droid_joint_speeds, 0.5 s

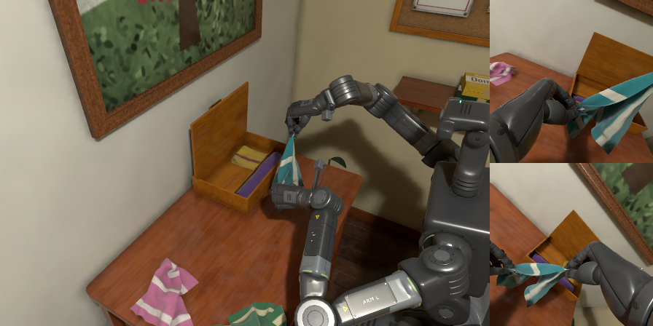R joints 122 19 -71 88 67 -100 56, 555 -40 338, 16 -8 -98, 98 10 15, 0, tips 15 44 125, 23 53 126, 3 49 127, -13 47 122, -27 49 110. L joints 78 44 -56 127 36 -76 120, 540 72 194, 39 -72 -57, -89 -46 -1, 0, tips 15 -39 125, 22 -52 126, 4 -52 126, -13 -47 121, -28 -49 109. Torso joints 183. Camera 237 894 982, 37 -69 -62, -88 -47 0

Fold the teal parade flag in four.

[0.09, -0.15, -0.09, -0.14, -0.06, -0.09, -0.07, 1.00, 0.000, 0.000, 0.000, 0.000, 0.000, 0.000, 0.000, 0.000, 0.000, 0.000, 0.000, 0.000, 0.000, 0.000, 0.000, -0.27, -0.40, -0.23, 0.05, -1.03, -0.37, 0.66, 1.00, 0.000, 0.000, 0.000, 0.000, 0.000, 0.000, 0.000, 0.000, 0.000, 0.000, 0.000, 0.000, 0.000, 0.000, 0.000, -0.001]
